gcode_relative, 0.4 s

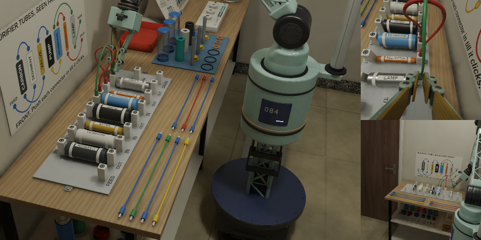R 180 -699 97, 52 -7 -85, -11 -99 2, 13. Base. Camera 1765 -29 1075, -79 -18 -59, -26 96 5

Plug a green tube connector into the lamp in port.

G91 G1 X-0.1 Y0.0 Z0.3 A-0.1 B0.2 C0.5 S28.3
